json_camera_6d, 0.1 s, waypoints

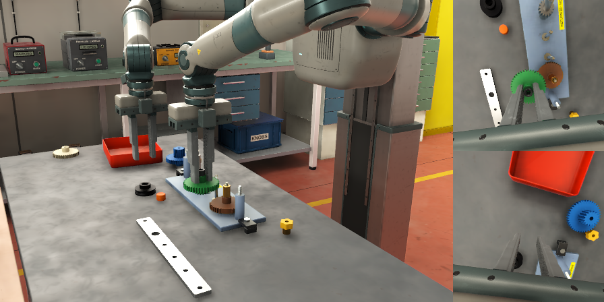R -225 8 1326, 0 95 30, 89 -14 44, 36. L -55 55 1079, 0 95 31, 89 -15 44, 21. Base. Camera 1286, 0 -95 -30
{"right": {"position": [-0.225, 0.008, 1.326], "rotation": [-0.463, -0.270, 0.844, 0.886, -0.140, 0.442], "gripper": 0.036}, "left": {"position": [-0.055, 0.055, 1.079], "rotation": [-0.462, -0.271, 0.844, 0.887, -0.145, 0.438], "gripper": 0.021}, "base": [0.000, 0.000, 0.000]}

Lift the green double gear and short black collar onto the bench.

{"right": {"position": [-0.225, 0.007, 1.326], "rotation": [-0.466, -0.268, 0.844, 0.885, -0.136, 0.445], "gripper": 0.036}, "left": {"position": [-0.076, 0.109, 1.043], "rotation": [-0.463, -0.267, 0.845, 0.887, -0.133, 0.443], "gripper": 0.000}, "base": [0.000, 0.000, 0.000]}
